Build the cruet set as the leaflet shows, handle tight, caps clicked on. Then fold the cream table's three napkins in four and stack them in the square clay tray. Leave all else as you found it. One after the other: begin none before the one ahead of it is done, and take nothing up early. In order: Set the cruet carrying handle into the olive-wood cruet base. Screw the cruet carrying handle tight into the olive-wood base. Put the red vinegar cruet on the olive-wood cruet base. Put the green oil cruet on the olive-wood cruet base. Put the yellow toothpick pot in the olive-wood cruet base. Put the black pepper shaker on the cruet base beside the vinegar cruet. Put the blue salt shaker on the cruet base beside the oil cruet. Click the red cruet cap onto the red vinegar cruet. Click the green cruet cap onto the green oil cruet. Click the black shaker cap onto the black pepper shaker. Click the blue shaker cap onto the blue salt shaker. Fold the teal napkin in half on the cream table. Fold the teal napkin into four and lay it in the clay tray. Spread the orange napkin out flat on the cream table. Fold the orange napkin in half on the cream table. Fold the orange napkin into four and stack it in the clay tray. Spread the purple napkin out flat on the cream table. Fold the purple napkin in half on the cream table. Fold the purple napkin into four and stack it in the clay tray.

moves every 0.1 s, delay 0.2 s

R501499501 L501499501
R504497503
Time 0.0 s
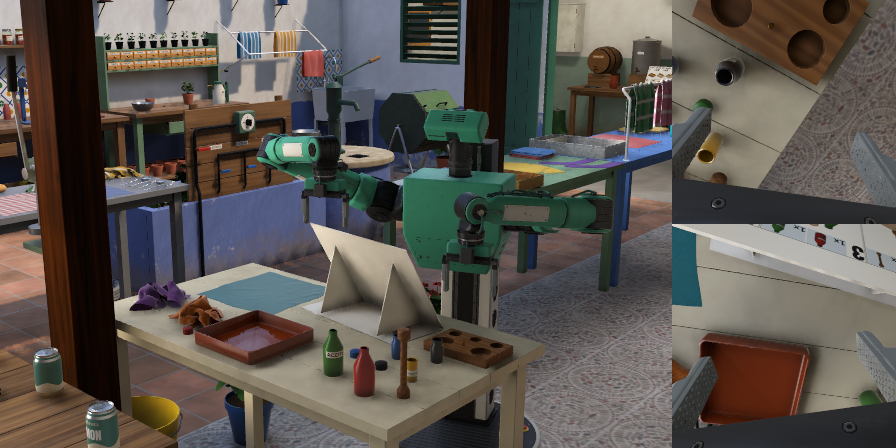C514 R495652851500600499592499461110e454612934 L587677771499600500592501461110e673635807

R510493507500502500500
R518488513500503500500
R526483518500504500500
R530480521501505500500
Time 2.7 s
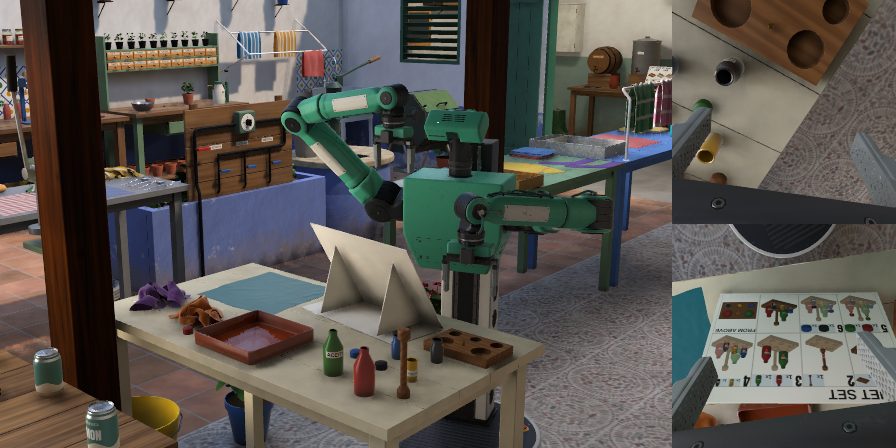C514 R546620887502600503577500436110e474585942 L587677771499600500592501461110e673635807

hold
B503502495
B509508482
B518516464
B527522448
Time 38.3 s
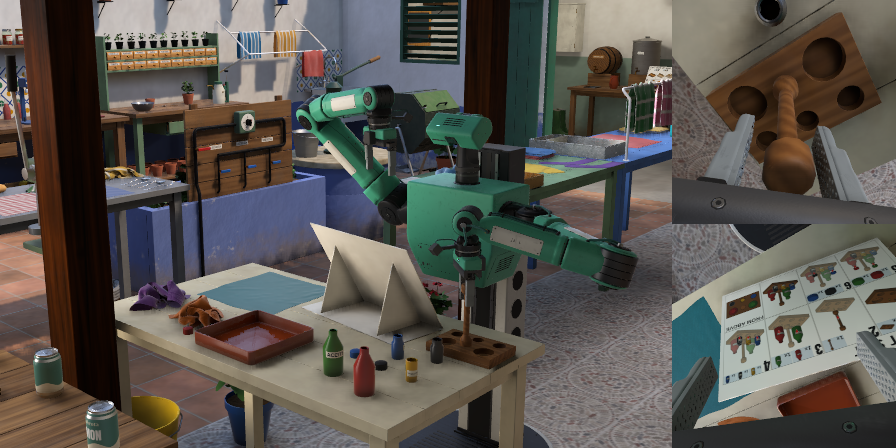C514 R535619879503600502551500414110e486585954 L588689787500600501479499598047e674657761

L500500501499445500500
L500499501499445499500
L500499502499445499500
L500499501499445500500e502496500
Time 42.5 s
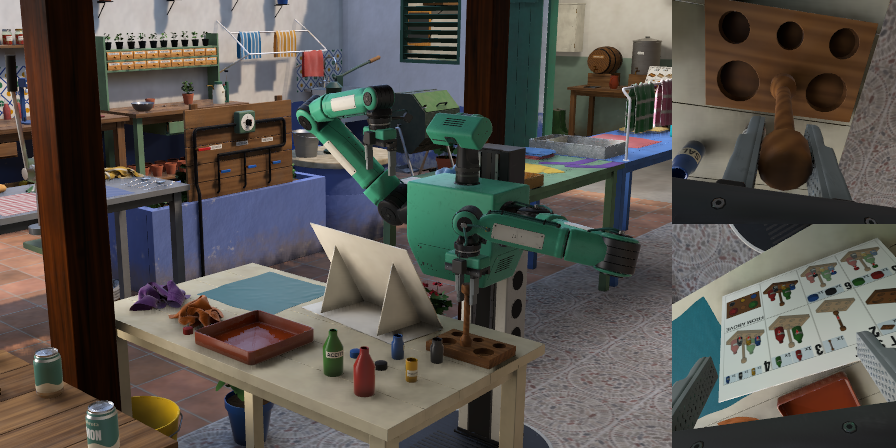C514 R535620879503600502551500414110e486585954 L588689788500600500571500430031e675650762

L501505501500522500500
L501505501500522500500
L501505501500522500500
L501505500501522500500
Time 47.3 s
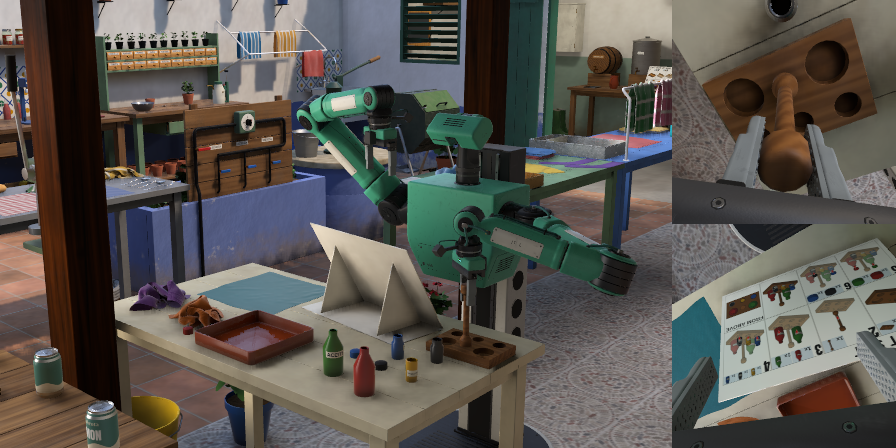C514 R536619879503600502551500414110e486585954 L588690788500600500478500598031e673661761

L498505501500510500500
hold
hold
hold
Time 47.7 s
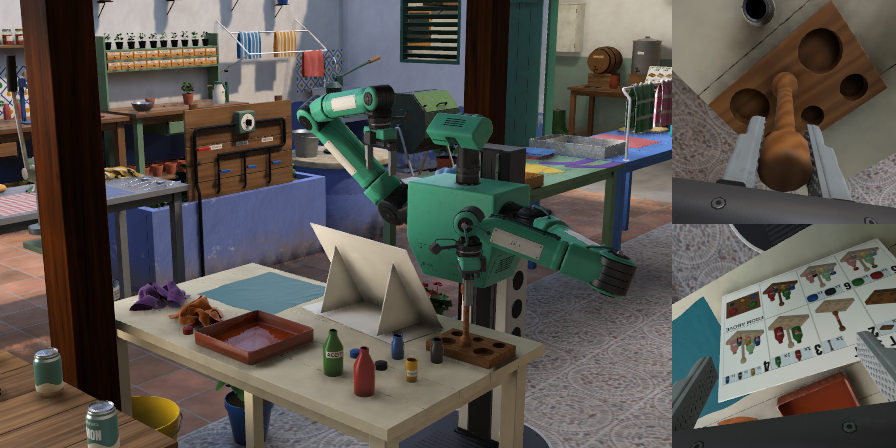C514 R536619879503600502551500414110e486585954 L588690788500600500502500600031e672662760

L499500501500500500516
L498500501500499500500
L499500502500494500500
L500499502500486500500
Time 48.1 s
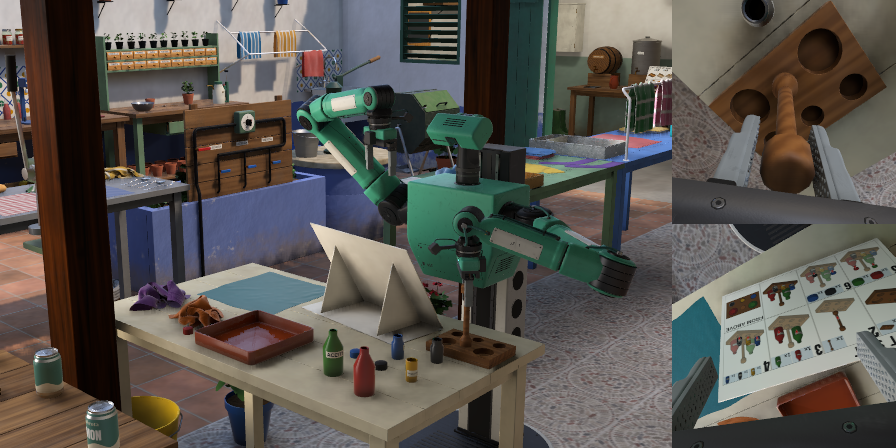C514 R535620878503600502551500414110e486585954 L588690788500600501502499600046e672662760

L501498502499470500500
L501499501499455499500
L500500501499447499500
L500499500499445500500e502496500
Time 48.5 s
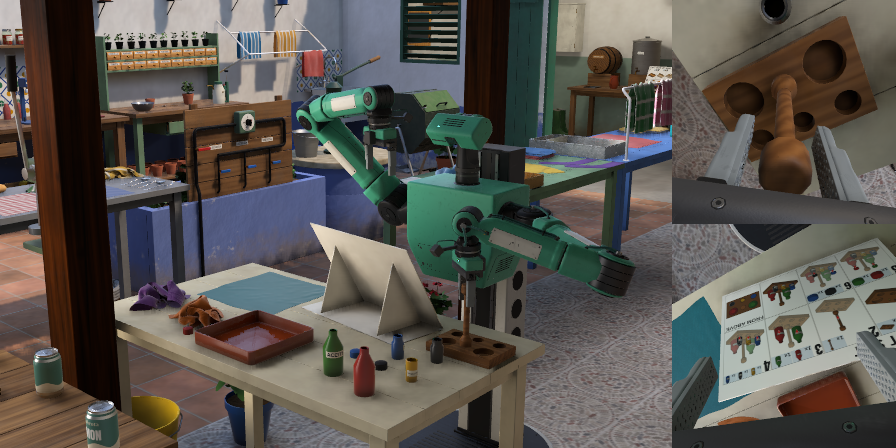C514 R535619879503600502551500414110e486585954 L588690788500600501471500596047e672662760

L500499501499445500500
L501499501499445500500
L500499501499445499500
L500499501499445499500e499493500
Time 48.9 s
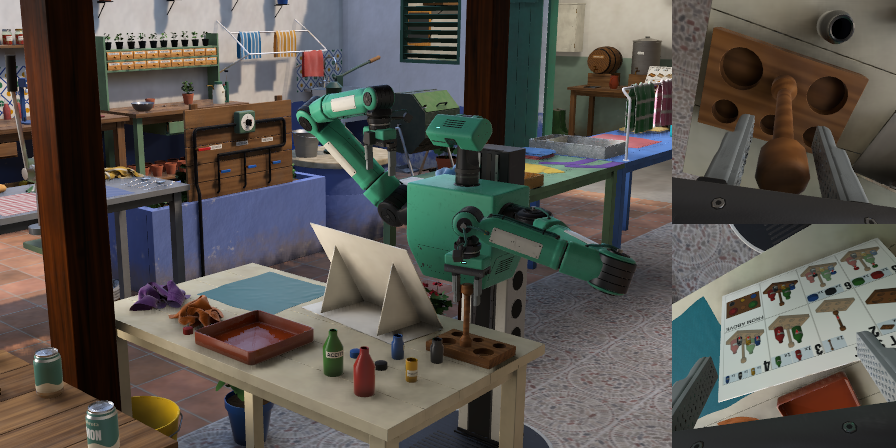C514 R535619879503600502551500414110e486586954 L588690788500600501412500547047e673661760

L500499501499445499500
L501499501499445500500
L501501502499445500500
L500500501499445500500
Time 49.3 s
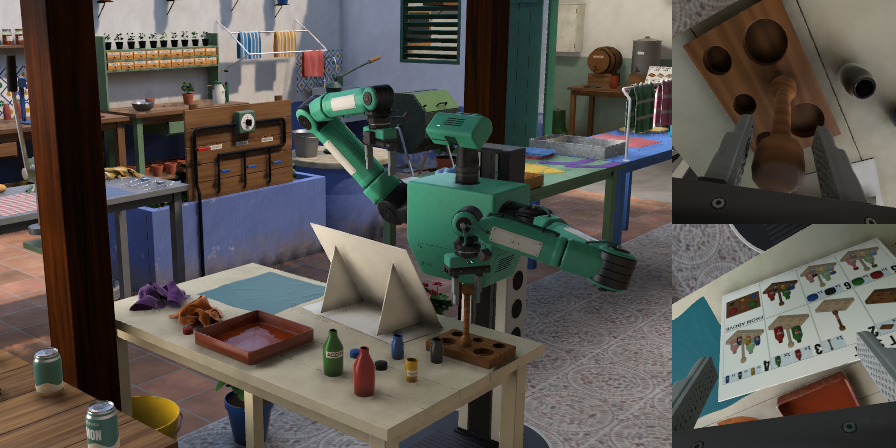C514 R535619879503600502551500414110e486585954 L588690788501600501405501470047e673658761

L500499501499445499500
Re499501499 L500499501499444499500e500495500
L500499501499445500500
L501499501499445500500
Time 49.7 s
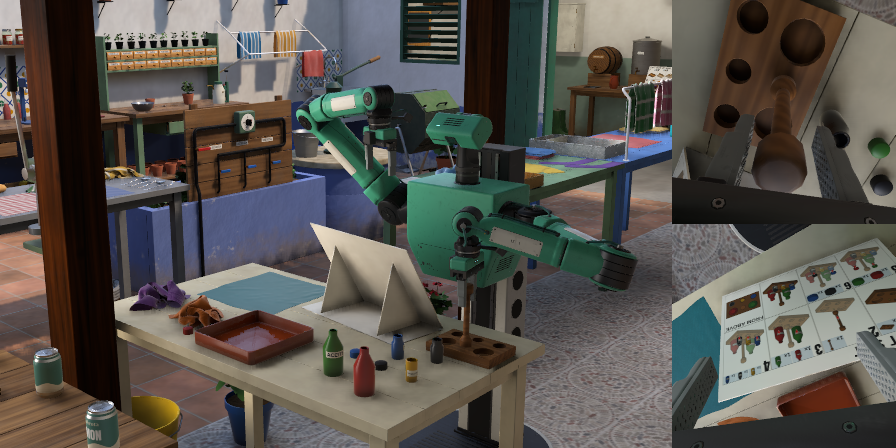C514 R535619878503600502551500414110e486585954 L588690788501600500455501411047e673658761

L501499501499445500500
Re499501499 L500499501499447500500e500495500
L500499501500455500500
L500499501500466500500
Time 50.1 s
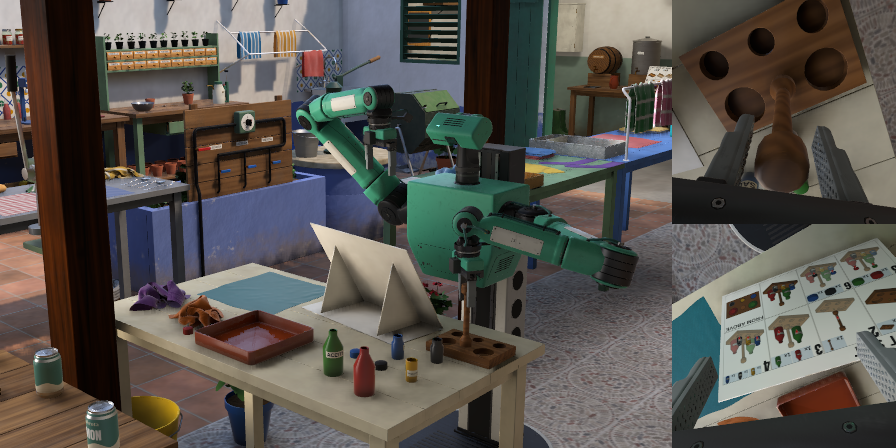C514 R535619879503600502551500414110e486585954 L588690788500600500532500405047e674657761

L500499501500477500500
L500499501500485500500
L501499501500493500500
hold
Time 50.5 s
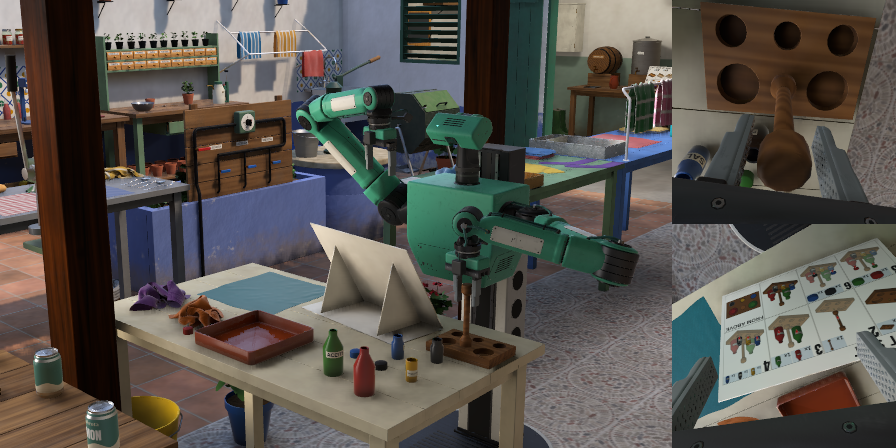C514 R535619879503600502551500414110e485585954 L588690788500600501570500429047e674655761

hold
hold
L500499501500500500460
L500499501500500500460
L500499502500500500464
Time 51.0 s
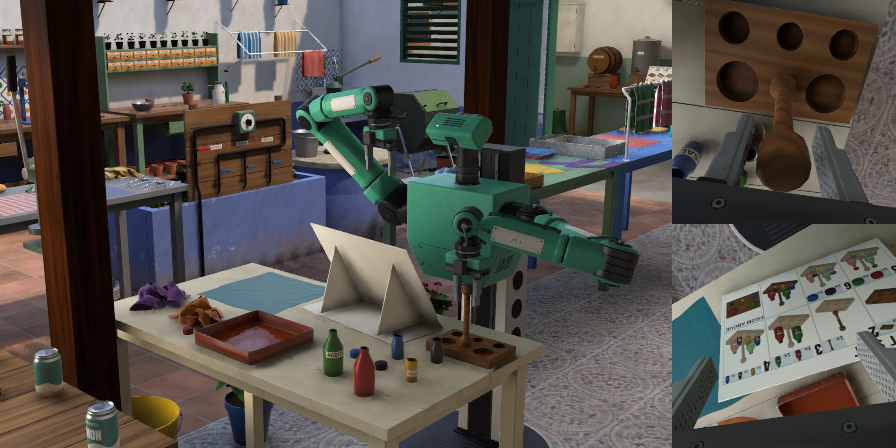C514 R535620879503600502551500414110e486585954 L588690788500600501573500431046e674655761

hold
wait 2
L500501501
L500503501
L501505501500502500500
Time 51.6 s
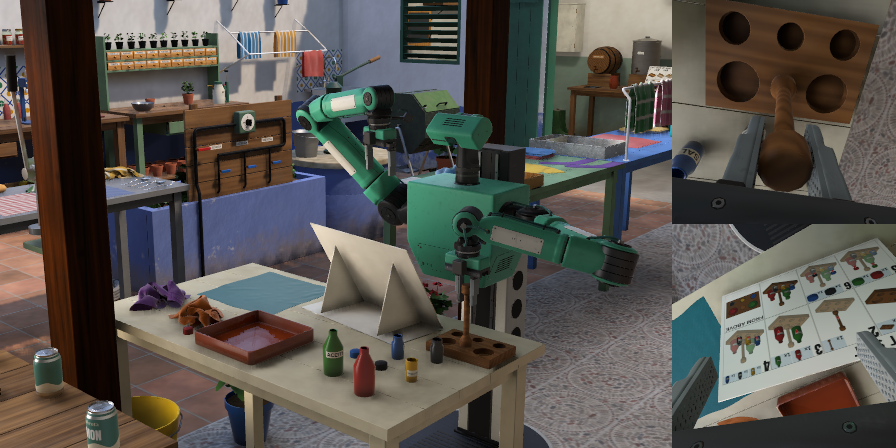C514 R535620878503600502551500414110e486585954 L588690788501600501573500431031e674655761

L501506501500505500500
L501505501500510500500
L501505501500516500500
L501505502500521500500
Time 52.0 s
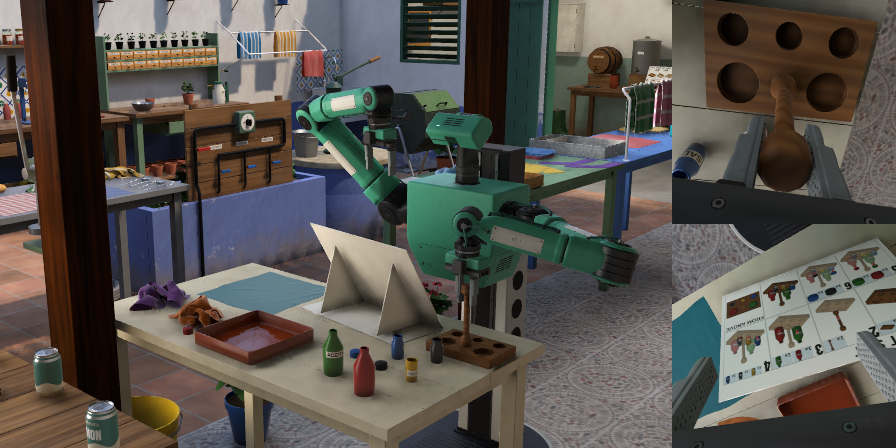C514 R535620879503600502551500414110e485585954 L588690788500600500570500428031e674655761

L501505502500522500500
L501505502501522500500
L501505502501522500500
L501505502501523500500
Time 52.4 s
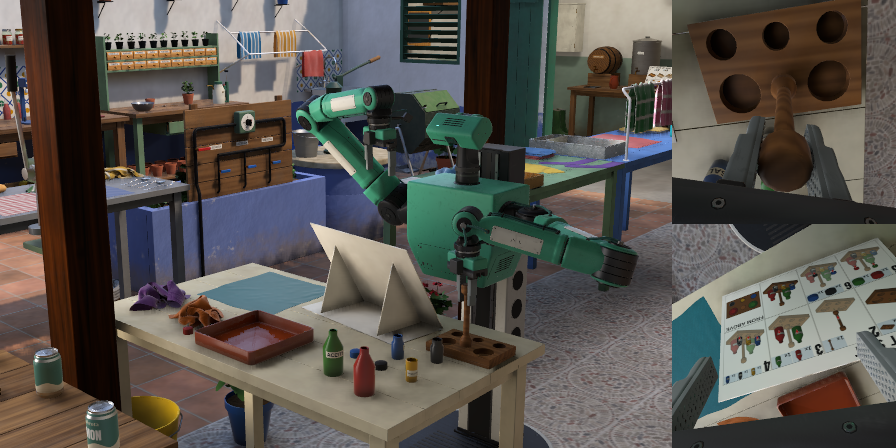C514 R535620879503600502551500414110e485585954 L588690788500600500547500412031e674656761

L501505502501523500500
L501505501501522500500
L501505501500522500500
L502505502500522500500
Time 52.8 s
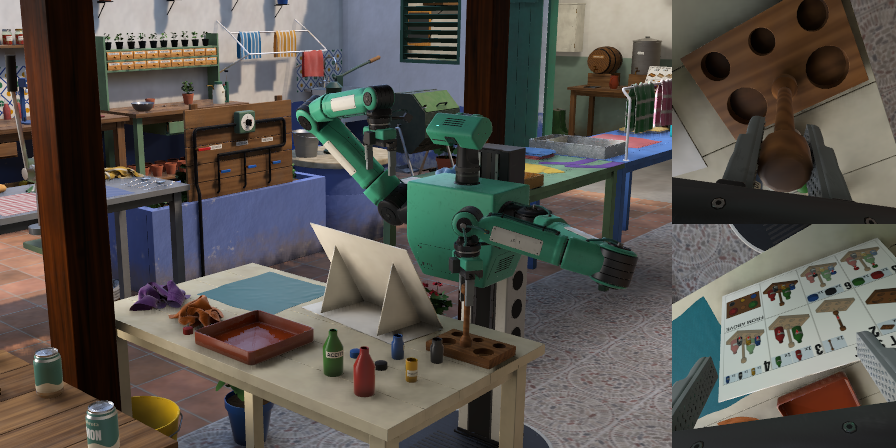C514 R535620879503600502551500414110e485585954 L588690788500600500516500401031e674657761

L502505501501522500500
L502506501501522499500
L502505501500522500500
L502505501500522500500
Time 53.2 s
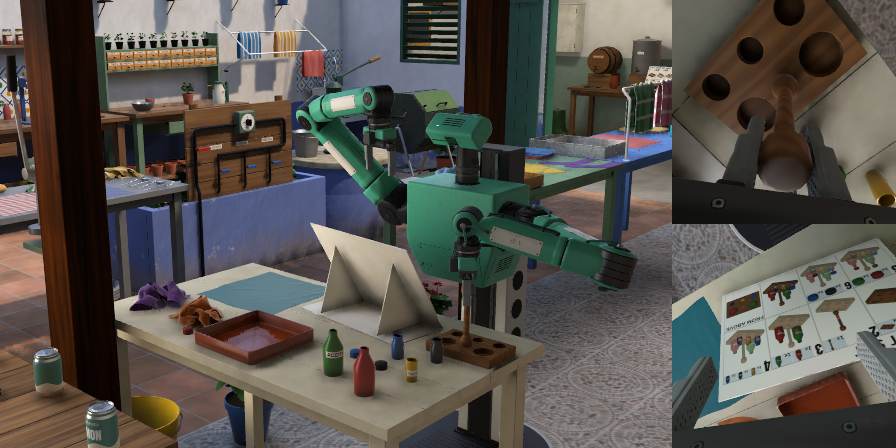C514 R535620879503600502551500414110e485585954 L588690788500600500486501401031e673658761

L502505501501522500500
L502505501501522500500
L502505501501523500500
L502506501500523500500
